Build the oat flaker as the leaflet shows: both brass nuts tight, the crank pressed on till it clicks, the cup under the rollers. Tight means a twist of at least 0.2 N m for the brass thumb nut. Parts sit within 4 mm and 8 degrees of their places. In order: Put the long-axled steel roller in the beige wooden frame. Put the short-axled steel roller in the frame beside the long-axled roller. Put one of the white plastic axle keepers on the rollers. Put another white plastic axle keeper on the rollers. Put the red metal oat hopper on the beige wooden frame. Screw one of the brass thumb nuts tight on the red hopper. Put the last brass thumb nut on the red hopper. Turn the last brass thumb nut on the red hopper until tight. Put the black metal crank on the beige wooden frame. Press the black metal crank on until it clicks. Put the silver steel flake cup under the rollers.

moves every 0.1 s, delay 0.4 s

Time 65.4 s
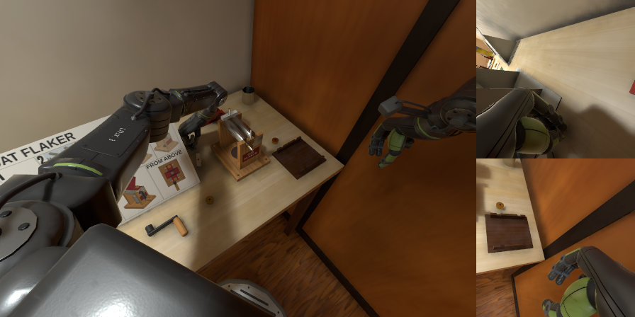C552 R587599332497598482518518597028t515525624i524568625m507569625r490540566l479539559e623542250 L457649382505595470599500516000t515457624i524450625m506450625r490460563l479461556e452571336 E525552

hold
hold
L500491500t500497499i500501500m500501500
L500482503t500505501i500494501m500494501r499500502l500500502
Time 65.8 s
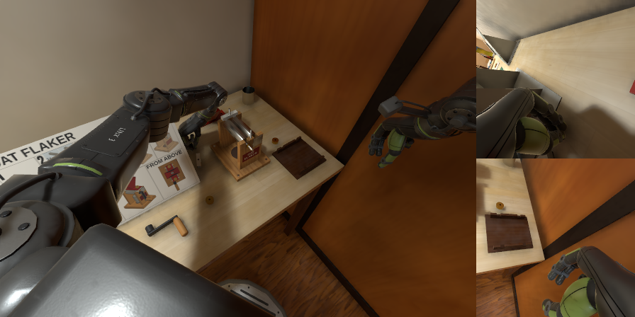C552 R587599332497598482518518597028t515525624i524568625m507569625r490540566l479539559e623542250 L457648382505595470599500516000t515458624i524449625m506449625r491459560l479460554e451571336 E525552

L499477505t500514501i502485501m500485501r499500503l500500503
L498476505t500519500i500483500m500482500r500500504
L498479504i500486500m500486500
L499484502i499492499r500500502l500500502
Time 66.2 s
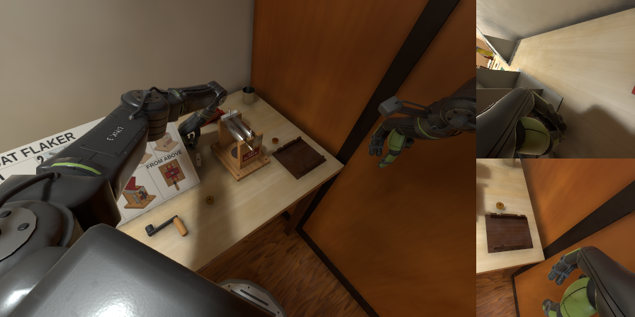C552 R587599332497598482518518597028t515525624i524568625m507569625r490540566l479539559e623542250 L457646382505595470599500516000t515458624i524449626m506449625r491459560l479460554e450569336 E525552

L500491500t500503500r500500502
L500496499l500501501
Lr500501501
hold
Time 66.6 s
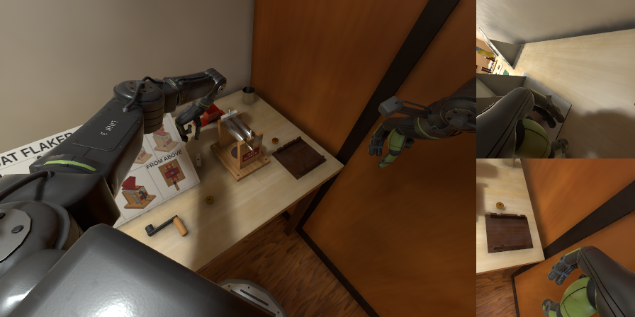C552 R587599332497598482518518597028t515525624i524568625m507569625r490540566l479539559e623542250 L456637385505595470599500516029t515475624i524432626m506431625r490459564l478460557e449565337 E525552

Ll501500501
Lt500504501i499495502m500504498
Lt500514502i497483503m499517486
Lt500526500i496473500m499524469
Lt500530498i495472497m500521456l500501500
Lt500523497i494481496m501511467
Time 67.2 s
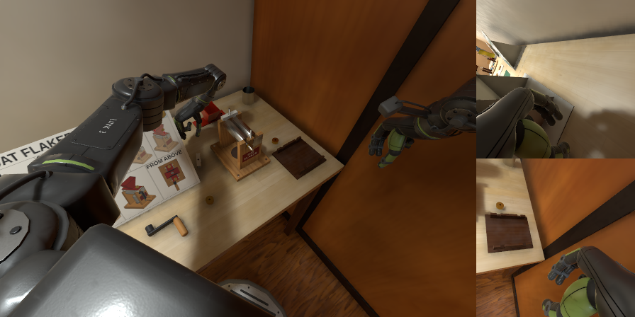C552 R587599332497598482518518597028t515525624i524568625m507569625r490540566l479539559e623542250 L456636386505595470599500516033t515477624i524429625m506430625r490460566l479460559e449565337 E525552

hold
Lm501501494
Lm500499496
Lt500490501i499505501
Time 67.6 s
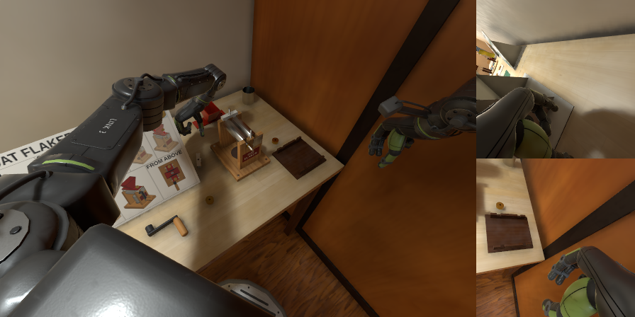C552 R587599332497598482518518597028t515525624i524568625m507569625r490540566l479539559e623542250 L456636386505595470599500516062t515505625i519399626m505456587r490460566l479461560e449565337 E525552

L500499495498500498500t500484502i499511502m500499498
L501500492495500496500t500485501i500516501
L501500490494500495500t500488500i500514500
L502501490494500494500t500489500i500511500e500499499
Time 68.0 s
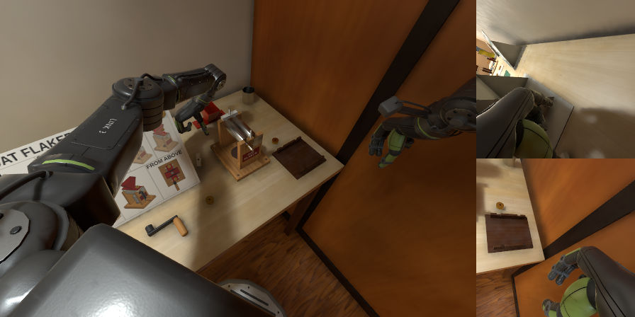C552 R587599332497598482518518597028t515525624i524568625m507569625r490540566l479539559e623542250 L456636386505595470599500516071t515512623i516395624m506457576r490460566l479461560e449565337 E525552

L502501490494500494500t500487500i500512500
L502500490494500494500t500487500i500513500
L502500490494500494500t500490500i500512500
L502500490494501494500t500491500i500505500
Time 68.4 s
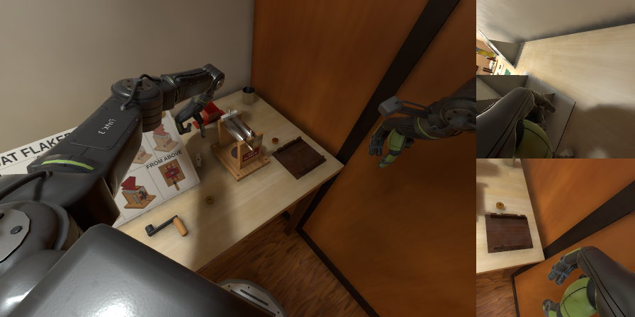C552 R587599332497598482518518597028t515525624i524568625m507569625r490540566l479539559e623542250 L457636383510593464599495517045t515494625i515412625m506456574r490460566l479461560e448565337 E525552

L502501490494501494500t500498500i500505500
L501501490494500494500t500497500i500504500
L501500490495500494500t500498499
L502500492495500495500t501491498i501509498m500500498r500499498l500499498
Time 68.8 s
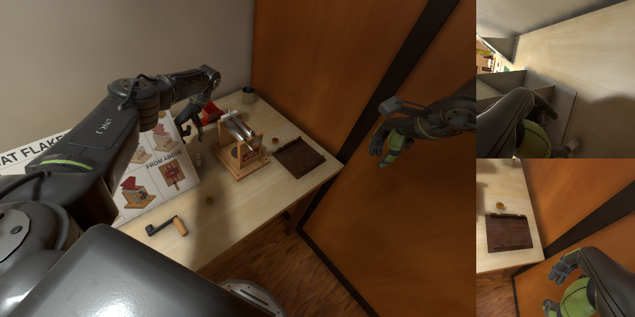C552 R587599332497598482518518597028t515525624i524568625m507569625r490540566l479539559e623542250 L458637379519588455598488517024t515480625i515426625m506456574r490460566l479461560e447565337 E525552

L501500494t500496499i500504499m500500499r500499500l500499500
Lt500501500i500499500m500500501
Li499496501m500500501r500500501l500500501
hold
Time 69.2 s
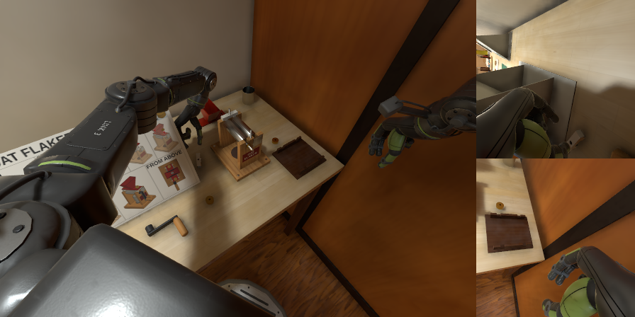C552 R587599332497598482518518597028t515525624i524568625m507569625r490540566l479539559e623542250 L459637375526581448596480518018t515476624i515430625m506456574r490460566l479461560e446567337 E525552

L500500498
L503506493
L506514487500501499500
L507518484
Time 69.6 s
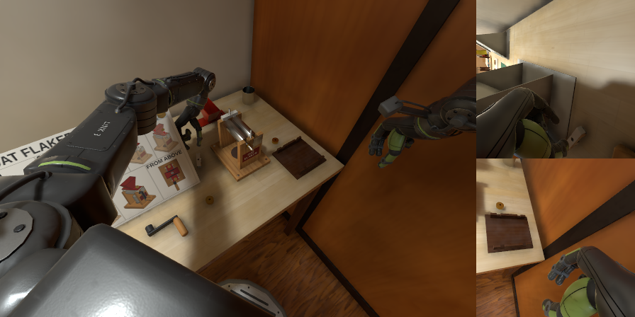C552 R587599332497598482518518597028t515525624i524568625m507569625r490540566l479539559e623542250 L460637374527580447596480518016t515475624i515431625m506456574r490459566l478460559e446567337 E525552

L506518485
L505515487
L504512490
L503506493
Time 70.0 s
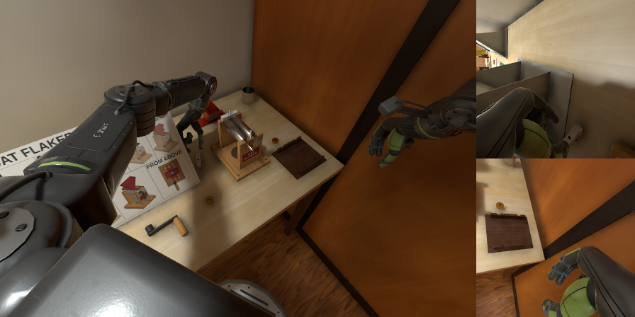C552 R587599332497598482518518597028t515525624i524568625m507569625r490540566l479539559e623542250 L461642371527580446596479517017t515475624i515431625m506456574r490459566l478460559e443569336 E525552

L501501497
hold
hold
Lt500496500i500504500
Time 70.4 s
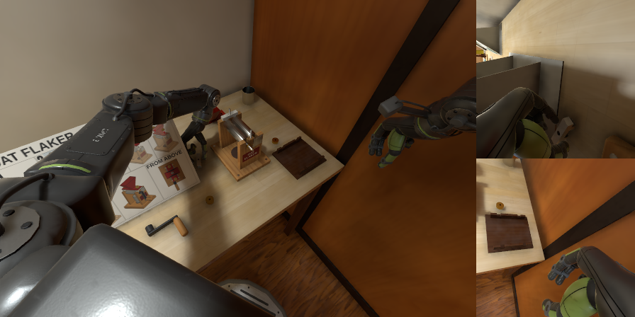C552 R587599332497598482518518597028t515525624i524568625m507569625r490540566l479539559e623542250 L464649366527580446596479518017t515475624i515431625m506456574r490459566l478460559e442572335 E525552

hold
Li500505500
Lt500497500i500505500
Lt500497500i500505500
Li501505500
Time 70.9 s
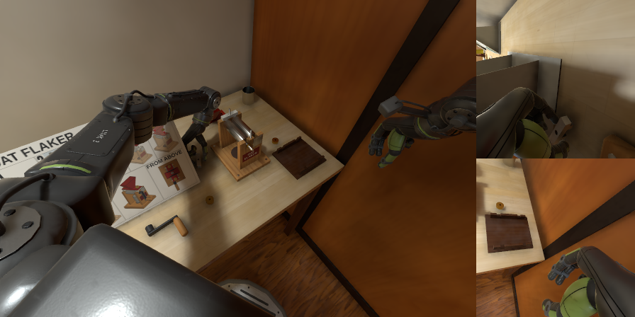C552 R587599332497598482518518597028t515525624i524568625m507569625r490540566l479539559e623542250 L464649366527580446596479518014t515474624i515433625m506456574r490459566l478460559e442572335 E525552

Lt500497500i501505500
Lt500497500i501505500
Li500505500
Li500504498
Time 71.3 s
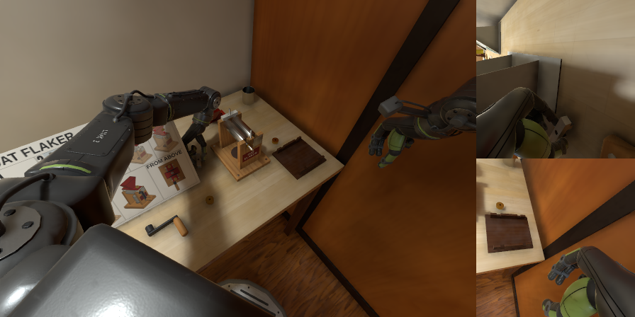C552 R587599332497598482518518597028t515525624i524568625m507569625r490540566l479539559e623542250 L464649366527580446596479518008t515470624i515438625m506456574r490459566l478460559e442572335 E525552

Lt501491497i502510496m500500498r500500498l501500498
Lt502484495i503515494m500500497r500500497
Lt502483494i503515494m500500497l501500497
Li502516494m500500497r500500497
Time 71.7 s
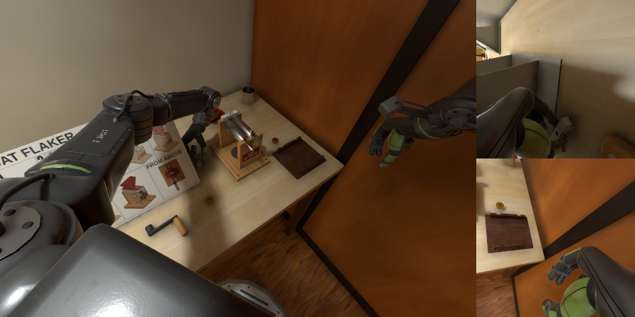C552 R587599332497598482518518597028t515525624i524568625m507569625r490540566l479539559e623542250 L464649366527580446596479517005t515469624i516442626m506456574r490459566l478460559e442572335 E525552

Lm500500497r500500497l500500498
Lm500500497l500500498
Lm500500497r500500497l500500498
L500497499
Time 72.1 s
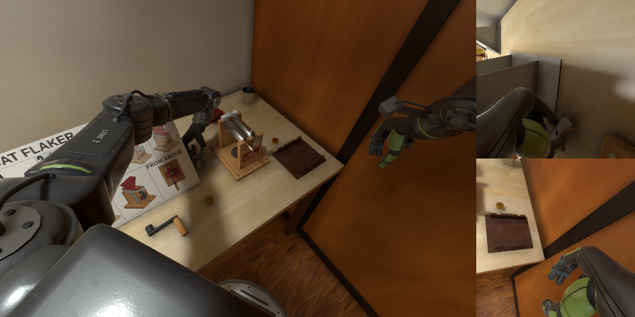C552 R587599332497598482518518597028t515525624i524568625m507569625r490540566l479539559e623542250 L464649366527580446596479517002t515467624i517443625m506456571r490460563l479460557e442572335 E525552

L499489503m500500497r500499497l500499498
L497479508
L497471511
L499468510500501500500m500500497r499499498l500499498e506483505
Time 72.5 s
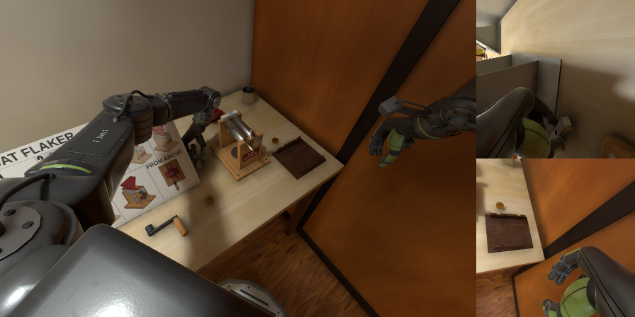C552 R587599332497598482518518597028t515525624i524568625m507569625r490540566l479539559e623542250 L464649366527580446596479517002t515467623i516443625m507456568r490460560l479460554e442572335 E525552

L505466506500506501500
L512466501500511501500
L519469496500515500500m500499499r500498499e507479504
L522471493500516500500e508475503
